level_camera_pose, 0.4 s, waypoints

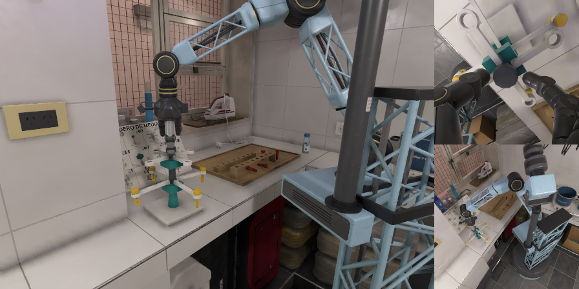R -164 249 857, -1 100 5, -18 -5 98, 47, tips 0 -37 176, 30 124 157, 0 34 178, -30 124 157. Base. Camera 503, 0 27 96, 100 -1 0
R459562464499600505482495598047t500500500i500500500m500500500r500500500 B500500500

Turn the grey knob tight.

R459562464496600504422494563048
